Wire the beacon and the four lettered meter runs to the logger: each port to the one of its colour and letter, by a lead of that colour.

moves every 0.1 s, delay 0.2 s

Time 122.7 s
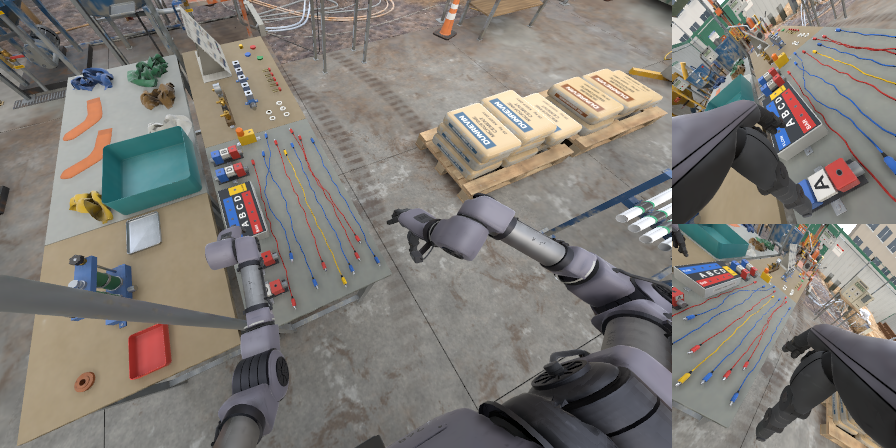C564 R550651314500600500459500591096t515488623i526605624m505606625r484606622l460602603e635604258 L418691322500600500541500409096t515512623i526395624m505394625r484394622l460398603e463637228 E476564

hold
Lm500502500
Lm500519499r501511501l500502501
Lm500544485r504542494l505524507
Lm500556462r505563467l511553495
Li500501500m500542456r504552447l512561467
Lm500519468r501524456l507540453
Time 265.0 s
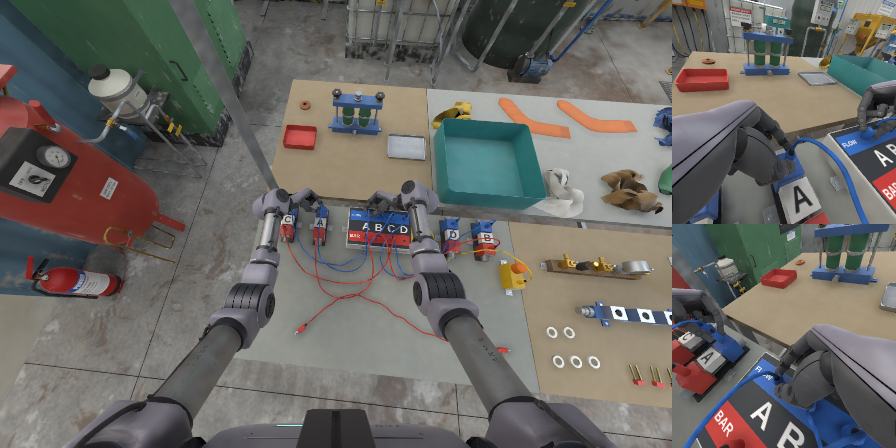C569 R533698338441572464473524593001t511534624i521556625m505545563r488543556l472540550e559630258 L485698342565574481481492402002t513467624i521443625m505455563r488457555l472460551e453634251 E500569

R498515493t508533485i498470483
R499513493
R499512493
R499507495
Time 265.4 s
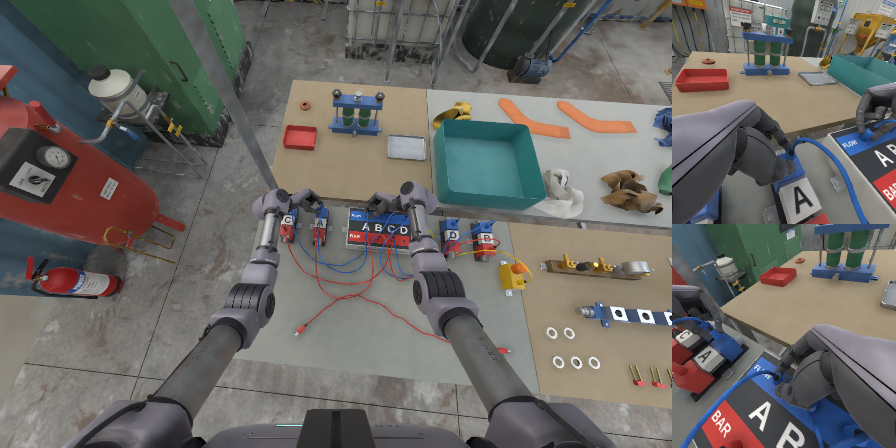C569 R533700338442573465473524593001t511534624i521556625m505545563r488543556l472540550e559630258 L485698342564574481481492402002t513467624i521443625m505455563r488457555l472460551e453634251 E500569

R500501498
R500500499
R500501499
hold
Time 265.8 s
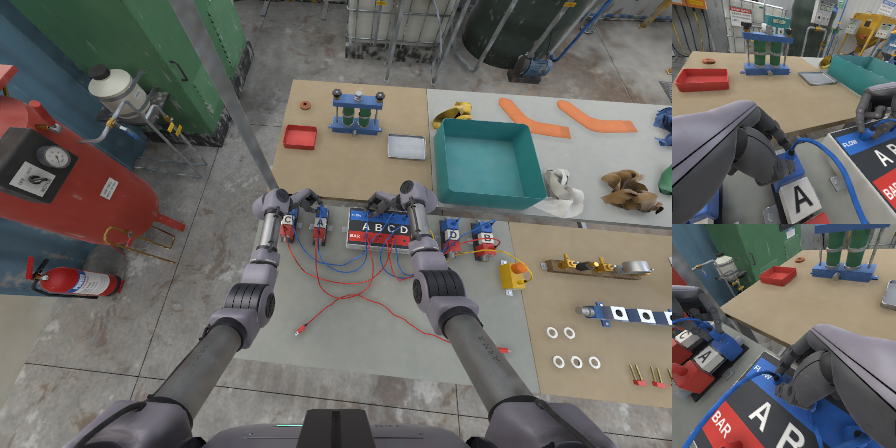C569 R533699338442573464473525593001t510535624i521556625m505545563r488543556l472540550e559629259 L485698342564574481481492402002t513467624i521443625m505455563r488457555l472460551e453634251 E500569

L500503498
Lt503485495i499514494
L500501499t501495499i500505499
L500499500t500501500i500499500
L500499500498500500500
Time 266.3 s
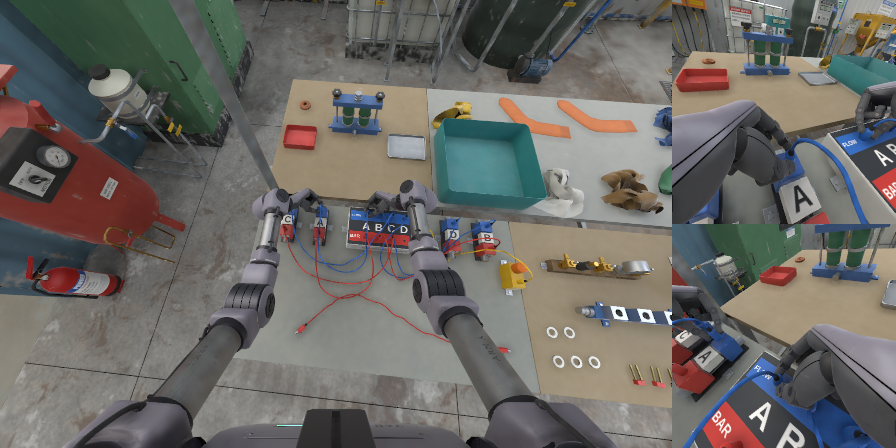C569 R533699338442573464473525593001t510535624i521556625m505545563r488543556l472540550e559629259 L485698342564574481481492402003t513467624i521443625m505455563r488457555l472460551e453634251 E500569

L501500500497500499500t500501500
L501500499497500498500i500499500
L500500499497500499500t500503500i500497500
Lt500504500i500496500
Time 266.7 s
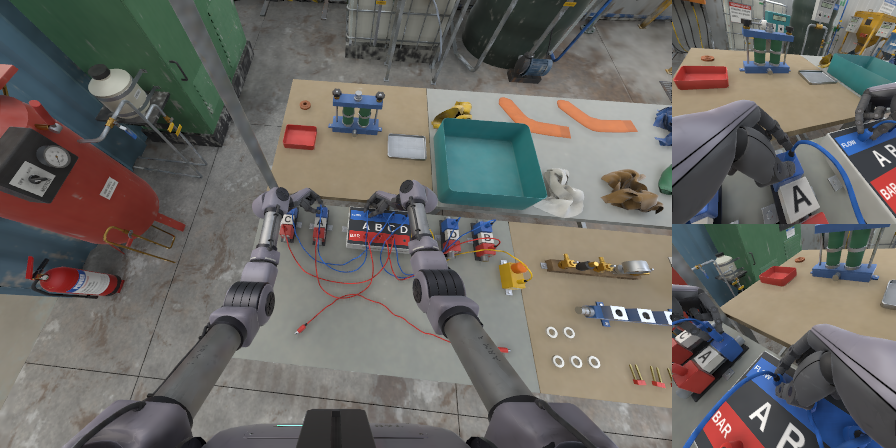C569 R533699338442573464473525593001t510535624i521556625m505545563r488543556l472540550e559629259 L485697342566572479481488403006t513469624i522441626m505455563r488457555l472460551e453633252 E500569

Lt500503500
Lt501500500i500497500m500501504r500501504l500501503
Lt502499500m500501506r500501505l500501504
Lt502497500i500502500m500501511r500502510l501502508
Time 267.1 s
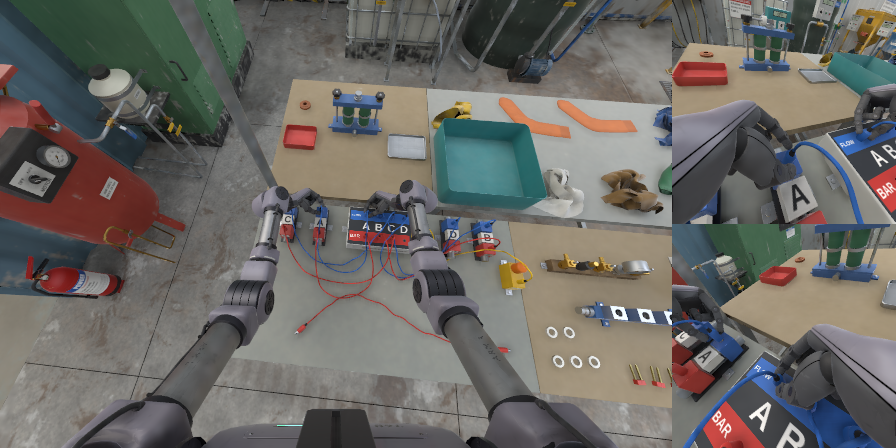C569 R533699338442573464473525593001t510535624i521556625m505545563r488543556l472540550e559629259 L485697342565572478481487403011t513472624i522437626m505455563r488457556l472460551e452633253 E500569

L500499500t502495500i500505500
L500499500501500499500t501495500r500501505
L501500499503500500500t500496500i499505500
L500501498505500500500t501500500i500502500
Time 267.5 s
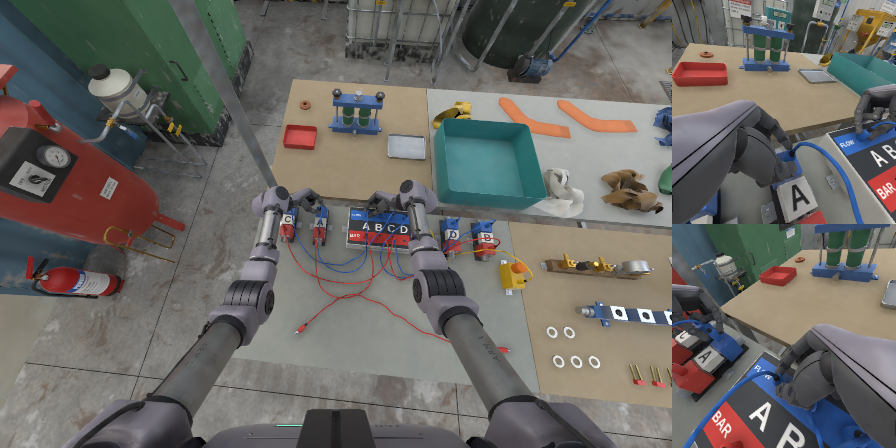C569 R533699338442573464473525593001t510535624i521556625m505545563r488543556l472540550e559629259 L485697342566572478481488403005t515468624i522440626m505456574r489460566l473462559e452633252 E500569

L501501497t501488496i499513495m500500499r500500499l500500499
L500501498t503476490i498524488m500500497r500500497l500500497
Lt504467485i498531482
Lm500500497r500500497
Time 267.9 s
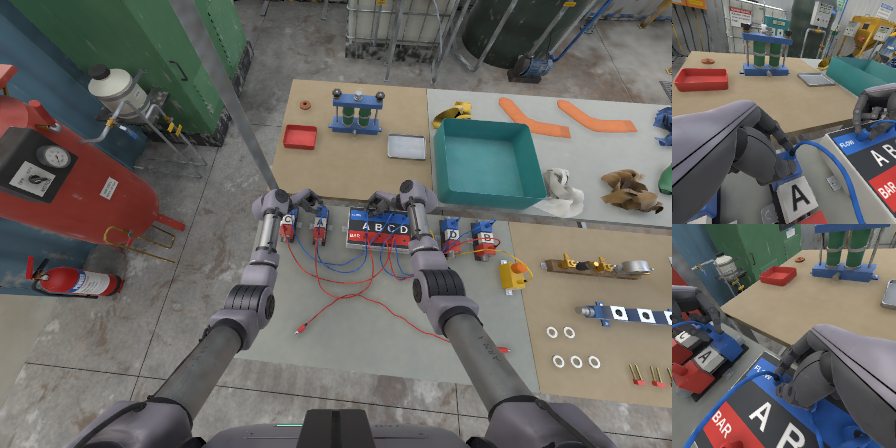C569 R533699338442573464473525593001t510535624i521556625m505545563r488543556l472540550e559629259 L485697341566573481481492402002t514467624i521443625m505456573r489460565l473462558e453635250 E500569

L500501501497500501500m500500497r500500497l500500498
L501503501495500502500i498529484m500500497l500500498
L502507499496500502500t507469486m500500497r500500497l500500498
L502512495m500500497r500499497l500499498
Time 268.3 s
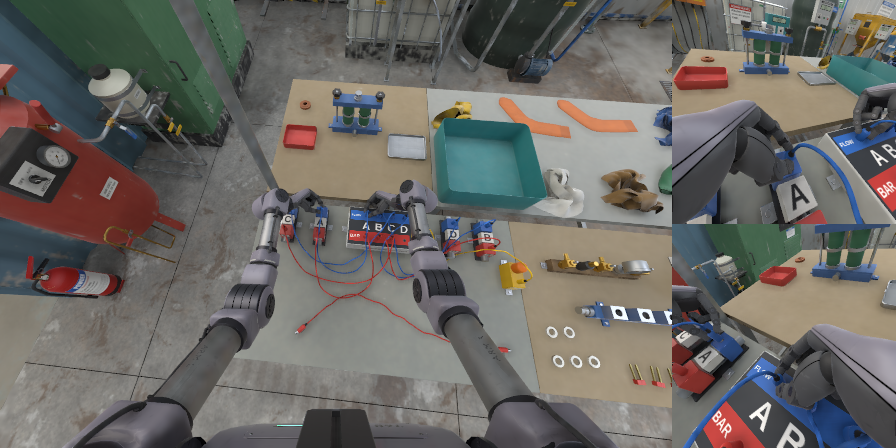C569 R533699338442573464473525593001t510535624i521555625m505545563r488543556l472540550e559629259 L485697342565573478481488403001t512466623i521443625m505456569r489460561l473462555e453634252 E500569

L501515494
L500516493t506469486i498529483m500500497r500499497l500499498
L501516493
Lm500500497r500499498l500499498
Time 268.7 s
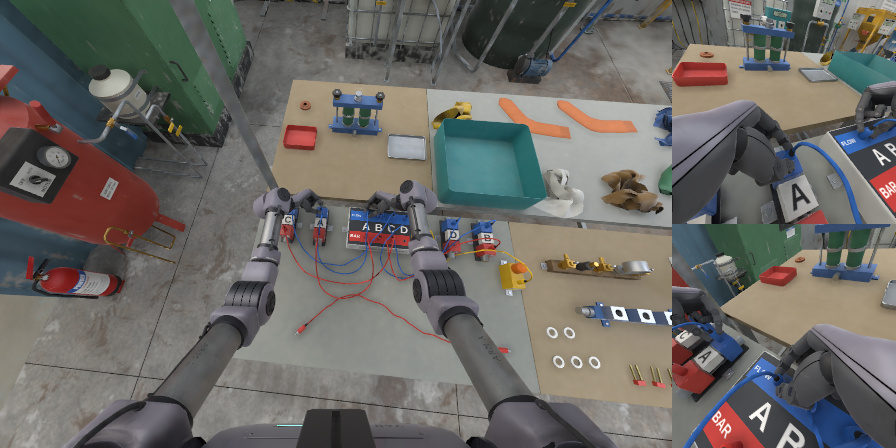C569 R533700338442573464473525593001t510534624i521555625m505545563r488543556l472540550e559629258 L485699342565573478481488403001t513465623i521443625m505456566r488458557l473461553e453633252 E500569

L501508495
L501502498
L501501499
hold
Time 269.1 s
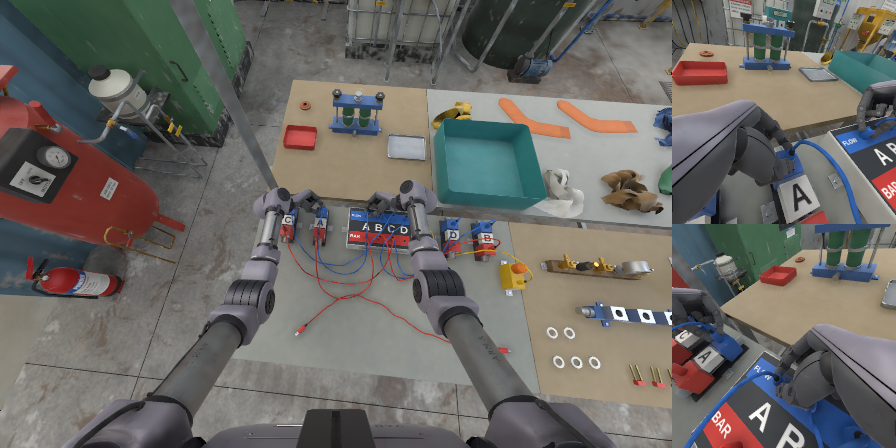C569 R533699338442573464473525593001t510534624i521555625m505545563r488543556l472540550e559629259 L485699342564573478481487403001t512465623i521443625m505456563r488458556l472460551e453633253 E500569

hold
R500500499 L500500499t505476491i498523489m500499500
R500499500t508524490i498479489m500499502r500499502l500499502 L500499500t502492498i500508497
R500499500t506507498i500496498m500500506r500499505l500499504 L500498500500500499500t500501500i500500499m500501500
R501497501t506494501i501509501m500498508r500498509l501498508 L499497501i500500499m500501500
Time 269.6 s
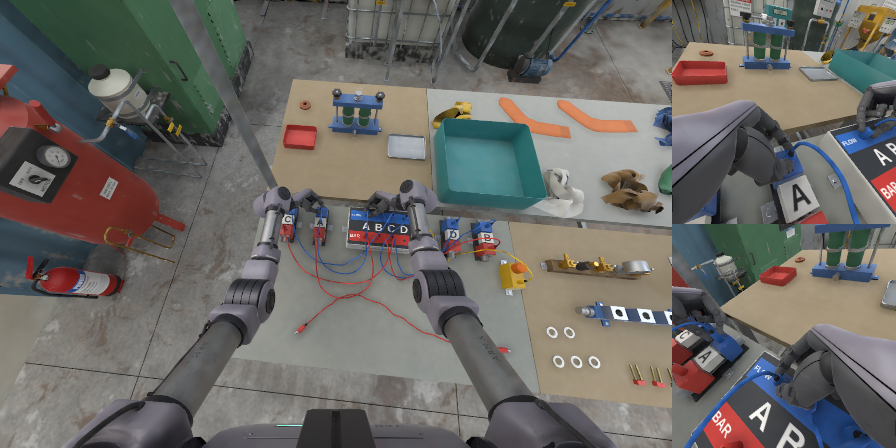C569 R533699338442573464473525593001t509535624i521556625m505545563r488542556l472540551e559629259 L485698342564573478481487403001t512466624i521443625m505455563r488458556l472460551e453633253 E500569

R506489504t506492501i501510501m500499509r500498508 L494490503t501501500i500500499
R512480508t505491501i501510501r500499505 L487481506501500500500t501501500i500501500
R516470510t502495500i501505500r500500502l500500502 L483470508t500503500i500498501
R515464508t500499500i500501500r500500501 L484463507t501506500i500494501m500500505r500501504l500501504
